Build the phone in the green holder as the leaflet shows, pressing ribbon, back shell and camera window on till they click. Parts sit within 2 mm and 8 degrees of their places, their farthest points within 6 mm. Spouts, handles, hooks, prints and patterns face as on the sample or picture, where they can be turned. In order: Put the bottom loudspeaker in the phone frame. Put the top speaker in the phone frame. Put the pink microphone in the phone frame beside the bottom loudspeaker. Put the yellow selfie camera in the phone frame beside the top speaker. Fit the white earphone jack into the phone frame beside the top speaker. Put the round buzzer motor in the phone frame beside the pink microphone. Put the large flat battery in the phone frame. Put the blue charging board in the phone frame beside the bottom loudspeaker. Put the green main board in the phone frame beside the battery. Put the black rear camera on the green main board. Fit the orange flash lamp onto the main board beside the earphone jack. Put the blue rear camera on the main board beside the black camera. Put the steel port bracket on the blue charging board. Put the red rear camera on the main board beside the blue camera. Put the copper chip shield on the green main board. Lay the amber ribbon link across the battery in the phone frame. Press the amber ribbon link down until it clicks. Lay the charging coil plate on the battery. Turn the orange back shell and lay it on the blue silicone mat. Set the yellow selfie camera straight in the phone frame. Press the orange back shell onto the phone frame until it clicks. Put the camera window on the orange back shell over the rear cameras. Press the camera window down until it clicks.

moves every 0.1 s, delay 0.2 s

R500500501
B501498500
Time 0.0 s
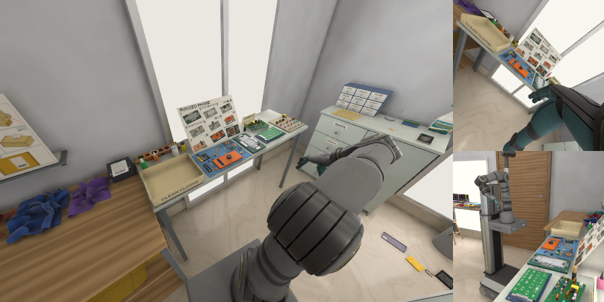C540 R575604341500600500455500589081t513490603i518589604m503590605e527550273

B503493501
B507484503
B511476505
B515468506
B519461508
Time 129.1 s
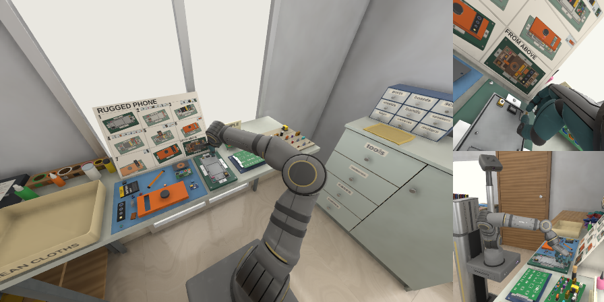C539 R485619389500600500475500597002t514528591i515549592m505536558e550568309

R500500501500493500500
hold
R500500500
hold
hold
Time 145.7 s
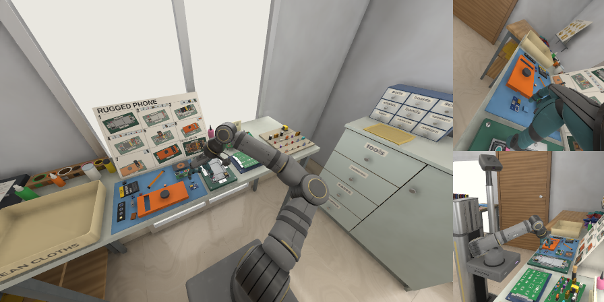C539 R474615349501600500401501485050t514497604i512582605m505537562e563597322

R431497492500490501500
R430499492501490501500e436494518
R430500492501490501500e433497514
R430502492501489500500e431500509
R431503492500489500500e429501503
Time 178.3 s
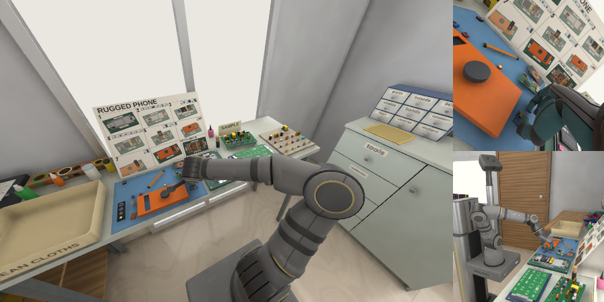C539 R467623345500600500465500593005t515527590i515552591m506537562e551560294

hold
hold
Rt500506500i500496501
hold
Ri500496501
Rt500503500i501495500
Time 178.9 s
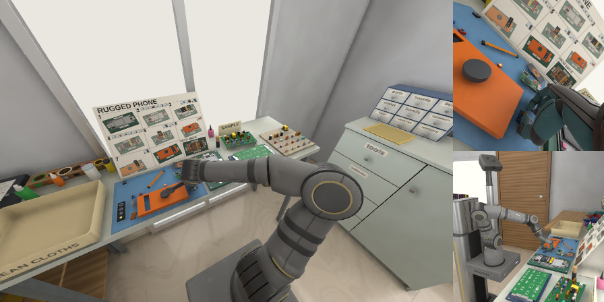C539 R467624345500600500467500594002t515529591i515550591m506537562e550559293

Rt500498500i500499500
Rt500500498i500498498m500500499
Rt500502498i500498498m500500497
Rt500503498i500497498
Rt500503499i500497499m500500497
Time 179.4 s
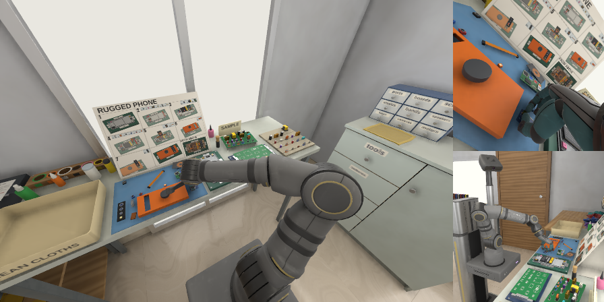C539 R467625345500600500467500594000t515531590i515548591m506537561e550559293

Rm500500497
hold
hold
R501498501
R503494502500499500500
R512487505500498500500
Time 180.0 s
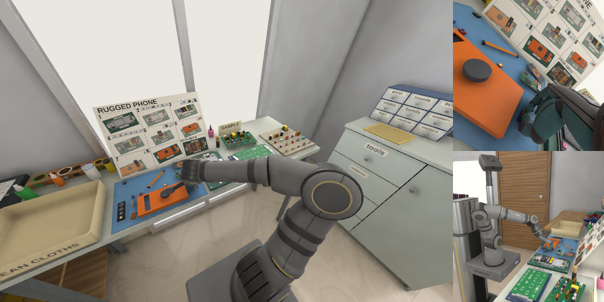C539 R467624345500600500467500594000t515531590i515547591m506537557e550559293

R521482509500496500500
R531482513500495500500
R537485515500494500500
R540490517500495500500
R542494517500495500500
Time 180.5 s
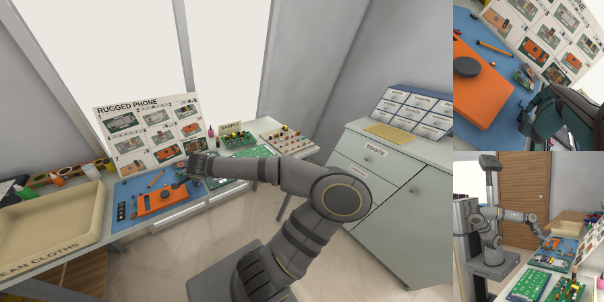C539 R472620347500600500464500593000t515531590i515547591m506537557e557563293

R542498517499495500500
R540501516499494500500
R530503513500495500500
R520504509500496500500
R510504505
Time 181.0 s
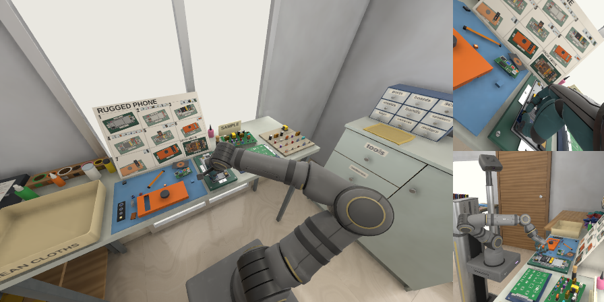C539 R490618354499600499456500590000t515531590i515547591m506537557e572574291

hold
hold
hold
hold
hold
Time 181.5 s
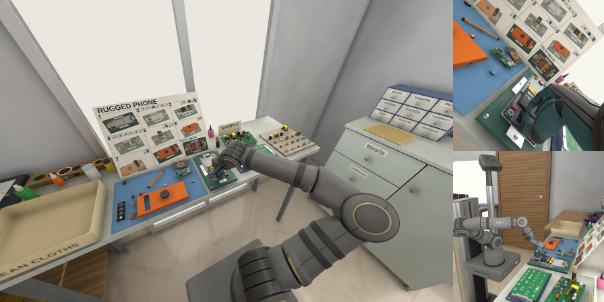C539 R493619355499600500454500589000t515531590i515547591m506537557e574576290

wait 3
R500500501500500499500
R499501501
R499503501
R499505500
R500506500
R500505500
hold
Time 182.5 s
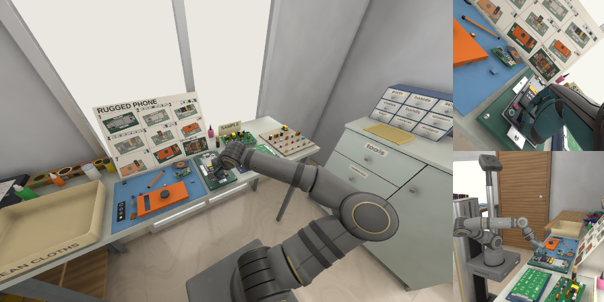C539 R493620355500600500454500589000t515531590i515547592m506537557e573576290

R500502501
hold
hold
R500500501
hold
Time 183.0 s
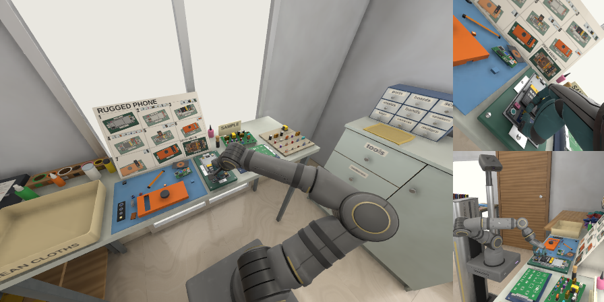C539 R493621355500600500454500589000t515531590i515547592m506537557e573576290

hold
hold
Rt500502499i500498499
Rt500501500i500499500
Rt500499500i500501500
hold
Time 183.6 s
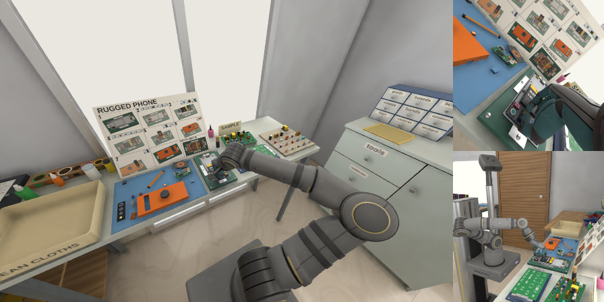C539 R493620355500600500454500589000t515531590i515547592m506537557e573576290

Rt500497500i500502500
Rt500497500i500503500
Rt500496500
hold
hold
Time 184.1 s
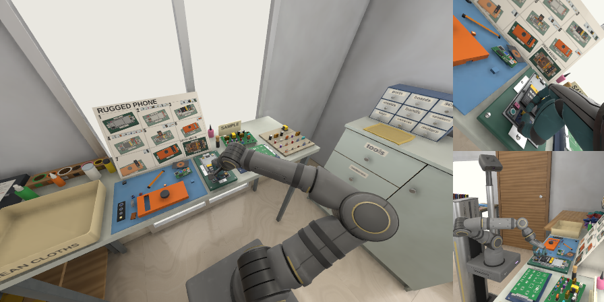C539 R493620355500600500454500589002t515529590i515550592m506537557e573576290

Rt500498501
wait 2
R500497500t500498501i500502500
R499494501
R495492502500497500500t500498500
R489493503500493500500t500500499i499501500m500500502
R484494504500486500500t500501500m500500504
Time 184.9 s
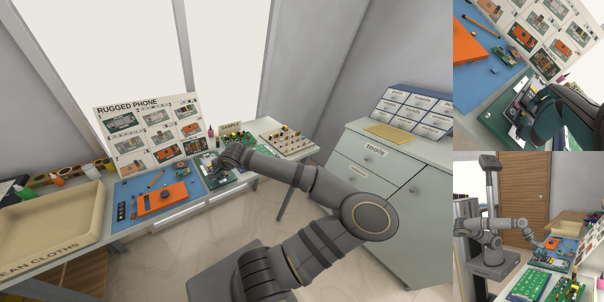C539 R493619355500600500454500589007t515525591i515552592m506537557e573576291

R482496505500481500500t500501500
R481497506500476500500m500500503
R481498506500474500500
R481499506500473500500m499500502
R481499506500473501500
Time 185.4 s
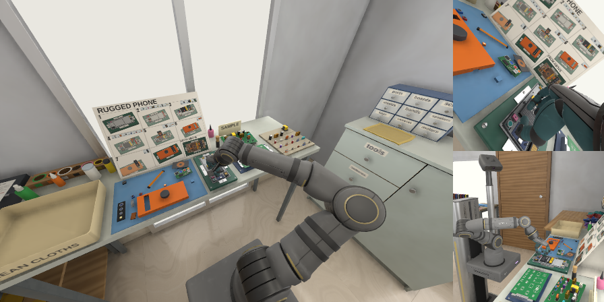C539 R488618357501600500439501579007t515525590i515553592m506537561e572578296

R481500506500473501500
R481500506500473501500
R481500505500473500500
R481500505500473500500e485520531
R481500505500473500500e482520531
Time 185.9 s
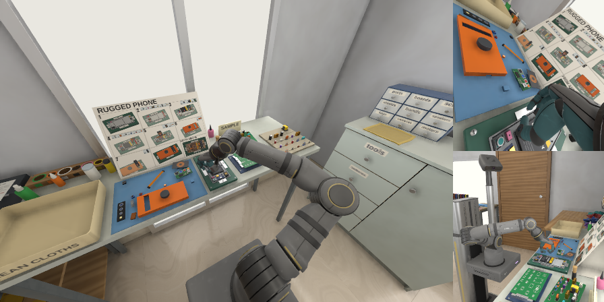C539 R481617359500600500414500552007t515525590i515553592m505537562e570585308

R480500506500473500500e480519530
R480501506500473500500e478517528
R480501505500474500500e475515527
R481501505500474500500
R481501505500473500500
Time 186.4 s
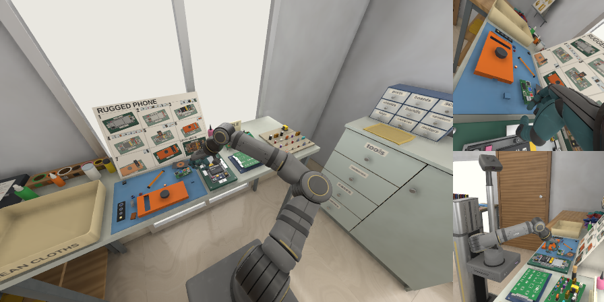C539 R473617361500600500402500518007t515525590i515553592m505537562e563593320

R481501505500473500500
R481502505500473500500
R481502505500473500500
R482503505500474500500
R484504505500477500500
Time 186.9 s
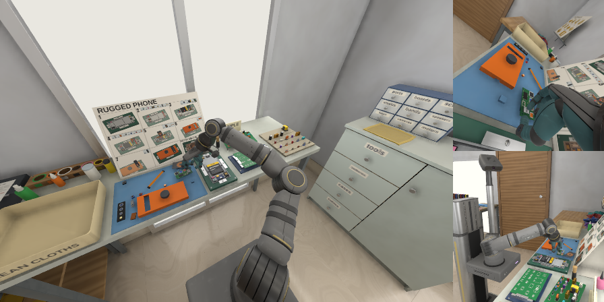C539 R466618362500600500402500482007t515525590i515553592m505537562e552597329

R487505504500481500500
R491503502500487500500
hold
hold
hold
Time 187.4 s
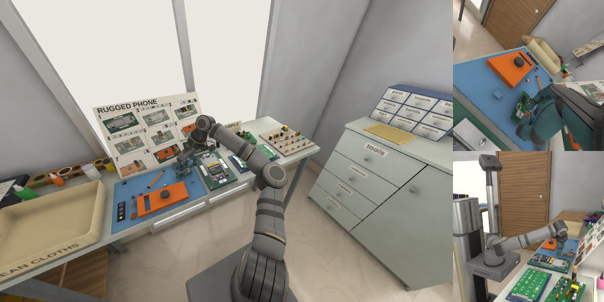C539 R456619365500600500412500453007t515525590i515553592m505537562e535599335

hold
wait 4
R501505501
R501509501e503508501
R501511501
R500508500
